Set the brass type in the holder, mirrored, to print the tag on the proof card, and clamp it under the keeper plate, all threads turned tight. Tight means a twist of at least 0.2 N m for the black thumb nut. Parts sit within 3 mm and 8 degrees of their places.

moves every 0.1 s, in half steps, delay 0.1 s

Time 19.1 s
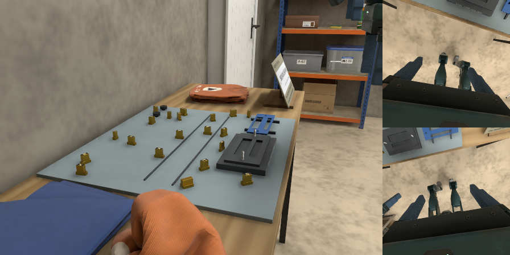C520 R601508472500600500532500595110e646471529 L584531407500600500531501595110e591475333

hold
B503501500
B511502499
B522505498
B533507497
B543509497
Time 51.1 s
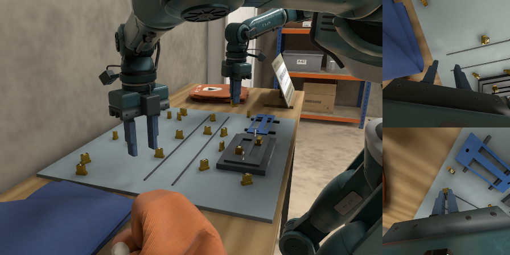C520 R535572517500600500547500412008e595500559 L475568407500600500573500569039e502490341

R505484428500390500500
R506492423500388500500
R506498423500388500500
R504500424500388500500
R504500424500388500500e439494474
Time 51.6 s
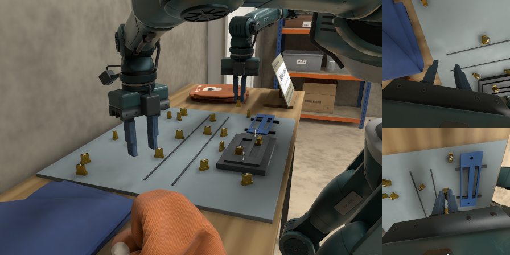C520 R536568499500600500599500487008e583498555 L474568407500600500573500569039e502490341

R505500426500388500500
R506500425500388500500
R506500423500388500500
R504500424498388501500
R504500424499390498500e436490449
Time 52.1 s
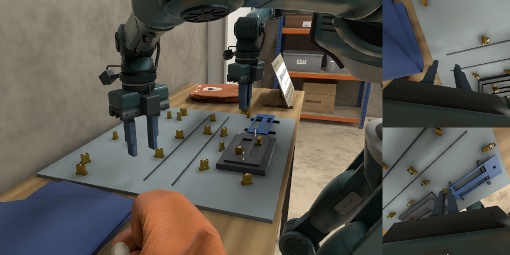C520 R538568479500600501564499577008e567497546 L475568407500600500573500569039e502490341

R505500426499390498500
R504498424500388500500
R506498423498388501500
R506500423498388501500
R505504426500388500500
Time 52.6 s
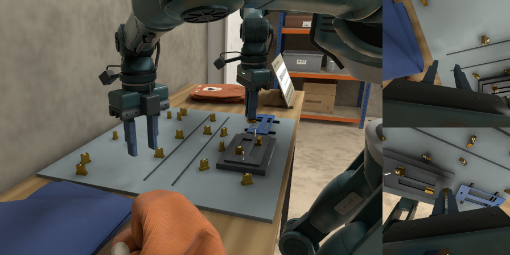C520 R538568459500600501470500595008e551496531 L474568407500600500573500569039e502491341

R505506428500392500500
R505512438500410500500
R504520454498434501500
R501532474498464501500
R500536489
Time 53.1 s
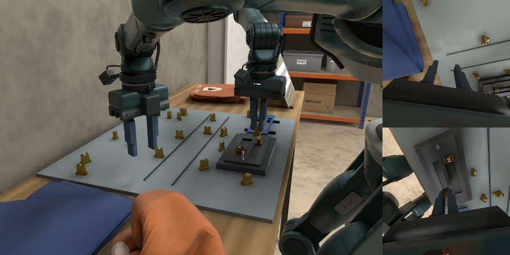C520 R540571443500600501408500540008e541497515 L474568407500600500573500569039e502491341

R499526498500498500500
hold
hold
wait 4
R501500502
R501502504
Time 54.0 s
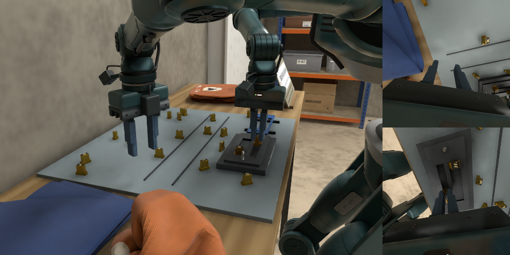C520 R539576441500600500406500535008e541500513 L474568407500600500573500569039e502491341

R503504503
R503508501
R500510500
R497512499
R500500500
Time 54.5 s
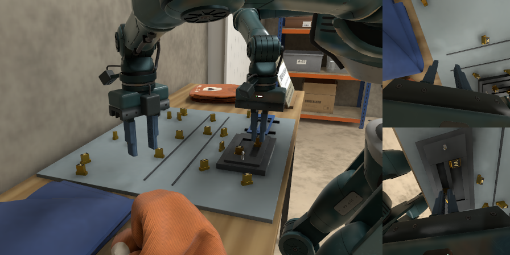C520 R540577442500600500406500535008e541501513 L475568407500600500573500569039e502491341

hold
hold
hold
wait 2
R497500499
hold
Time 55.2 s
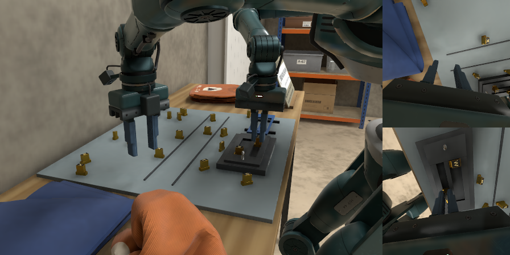C520 R540577442500600500406500535008e541501513 L474568407500600500573500569039e502491341

R497502499
R497502499
hold
R500504500
R500506500
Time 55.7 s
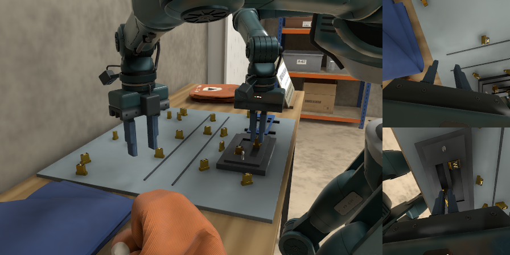C520 R539577442500600500406500535008e541501513 L474568407500600500573500569039e502491341

R500508500
hold
R500502500
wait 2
R501500504
R502500506
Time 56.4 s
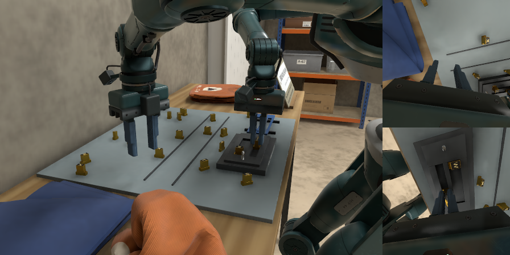C520 R539578442500600500406500535008e541502513 L474568407500600500573500569039e502491341

R502500506
R501500504500502500509
hold
hold
hold
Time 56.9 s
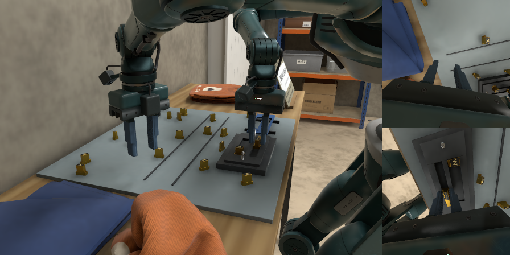C520 R540578443500600500406500535017e541501514 L474568407500600500573500569039e502491341

R500498500
R500478500
R495460508500504500500
R469460537500520500500
R440472569500540500514
R421486593500554500500
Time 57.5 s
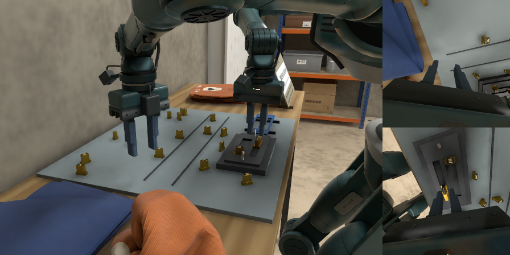C520 R537572445500600500409500540017e542498517 L475568407500600500573500569039e502491341

R414496602500558500500 L501500504
R412500603500560500500 L513500517
R412500603500560500500 L528500536
R413500605500560500500 L550500565
R413500605500558500500 L568500586
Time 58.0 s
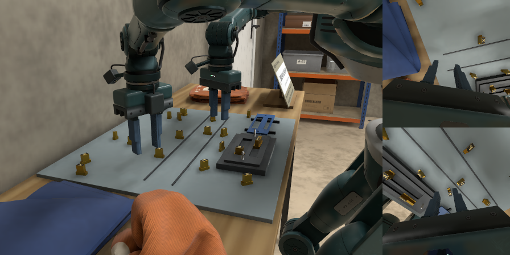C520 R516570471500600500440500580031e553496533 L477568410500600500573500569039e501491343

R413500605500558500500 L577500599
R412500603500558500500 L581500602e475496593
R410500604503560501500 L581500602e479494599
R413502600503558501500 L578500601
R421512591501554502500 L578500601
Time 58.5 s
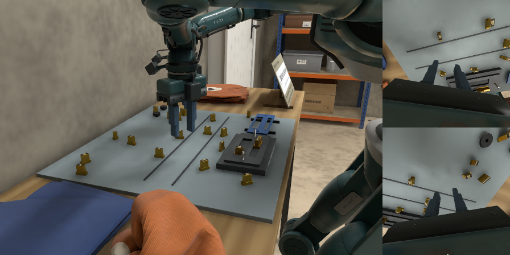C520 R494570499501600500490500599031e555498536 L496568435500600500573500569039e495490364

R434524576500546500500 L578500601
R457532550500528500500 L579502603
R479532523501512502500 L577506599
R491520505 L569520588
R498508501 L554532570
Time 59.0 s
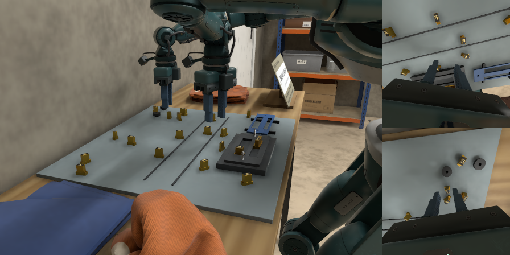C520 R480576516501600499523500597031e551503530 L516569461500600500573500569039e496493393

L530540540
L513536517
R499500498 L501522502
L500508500
hold
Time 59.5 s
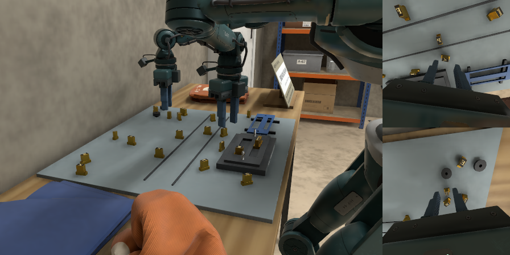C520 R479577516500600500523500597031e551504530 L524577471500600500573500569039e500499404

hold
hold
L497508497499500498487
L493518498499498498500
L493526498
L498524501
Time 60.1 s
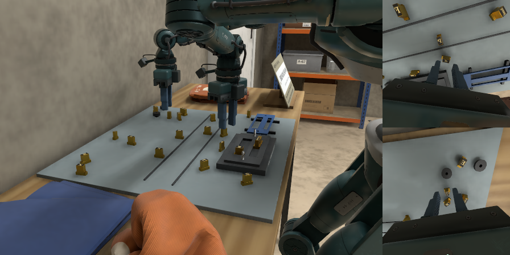C520 R479577516500600500523500597031e551504530 L523579471501600500572500569026e500500404

L500518500
L500512500
L500506500501498502500
L500502500500498500487
L500500500500500500500
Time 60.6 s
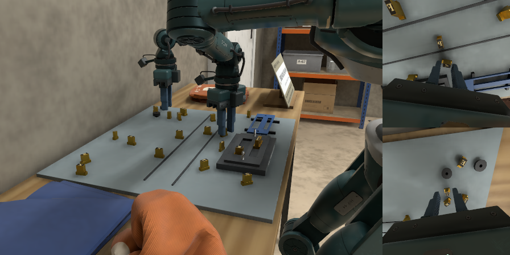C520 R479577516500600500523500597031e550504530 L523583471500600500572500570026e500502404

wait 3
L500500500500500500495
hold
hold
L500478500
L499458498500498500500e495470493
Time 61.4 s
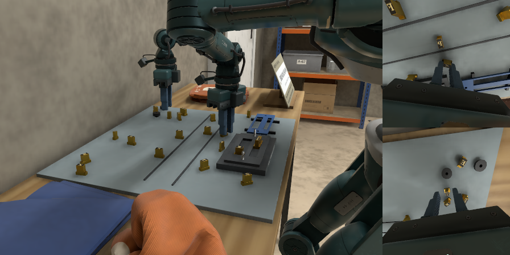C520 R479577516500600500523500597031e550504530 L523583471500600500572500570016e500502404

L500448494500486500500e494464489
L501452487500468500500e493468486
L505460473499440498500
L507464457499416498500
L509474443500404500500
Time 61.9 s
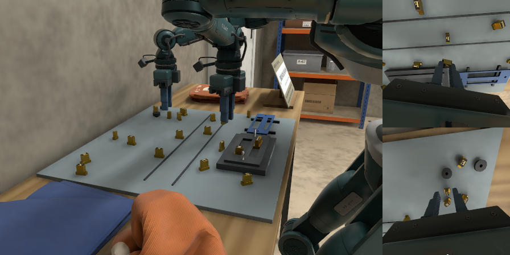C520 R479577516500600500523500597031e551504530 L523572468500600500554500584016e498495401

L509486439500400500500
L511496436497398499500
L510500434497398499500
L510502434499400498500
L511502436499400498500e494500444
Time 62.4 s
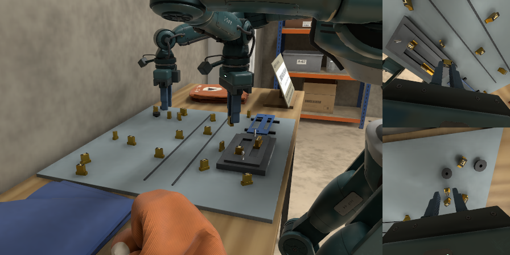C520 R479577516500600500523500597031e551504530 L526568452500600500469500595016e495492387

Re497492499 L511506436499400498500e496500448
L510510441498406501500
L509518454498428501500
L505526468500454500500
L503532484500478500500
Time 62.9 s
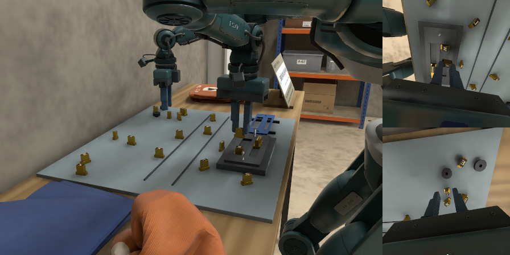C520 R479577516500600500523500597031e550503530 L528570437499600500410499543016e494493374

L502532495
L500520500
hold
hold
hold
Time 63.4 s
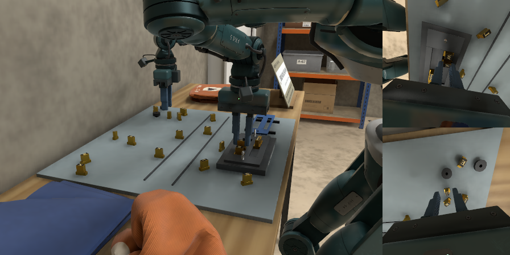C520 R479577516500600500523500597031e550503530 L529576435499600500406499534016e494497373

hold
L499500498
L499502496
L498504494
L499508496
L500510500
L501510502
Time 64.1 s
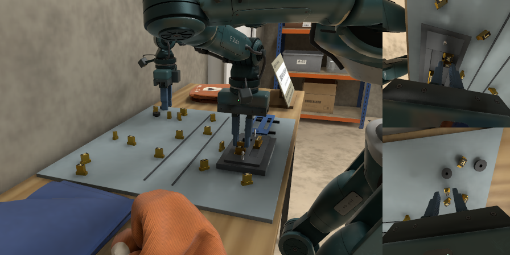C520 R479577516500600500523500597031e550503530 L528577434499600500406499534016e494498372

L500510500
L500510500
L500510500
L500500500
hold
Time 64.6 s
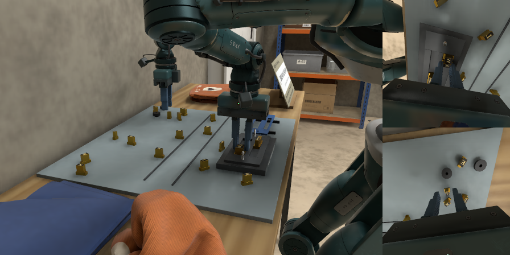C520 R479577516500600500523500597031e550503530 L528579434499600500406499534016e494499373

hold
hold
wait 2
R500508500500500500487 L499500498
R502518499 L499500496
R502524499 L499500496
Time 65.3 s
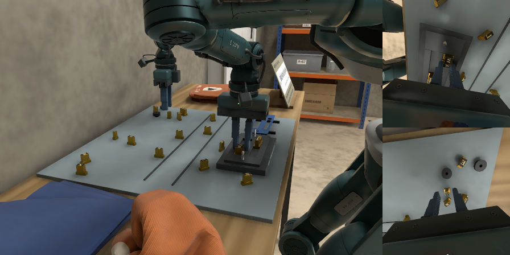C520 R479578516500600500523500597031e550503529 L528579434499600500406499534016e494499372

R500522500 L499500496
R498518501
R500512500
R500506500
R500502500500500500489 L500500500500500500510
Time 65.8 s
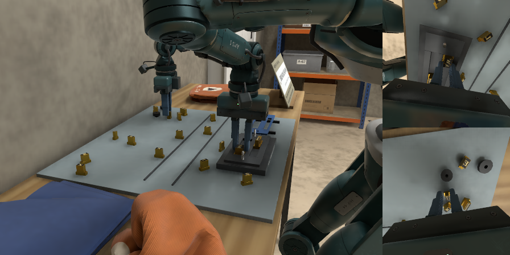C520 R480583516500600500523500597018e550506528 L528579434499600500406499534016e494499372

L500500500500500500509
hold
hold
hold
hold
